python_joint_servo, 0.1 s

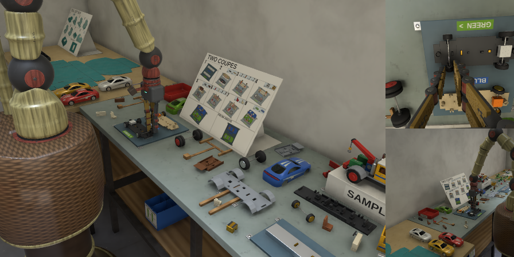R joints 5 4 39 115 1 23 -5, 424 -30 37, -1 1 -100, 0 100 1, 17. Torso joints 189. Base. Camera -158 -1096 647, 52 72 -46, 81 -58 1
arm.servo_j([0.083, 0.063, 0.673, 2.006, 0.015, 0.407, -0.093])
arm.gripper.move(0.017)
torso.move(0.189)
base.move(0.000, 0.000, 0.000)

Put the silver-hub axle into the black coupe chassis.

arm.servo_j([0.082, 0.063, 0.672, 2.005, 0.016, 0.408, -0.092])
arm.gripper.move(0.034)
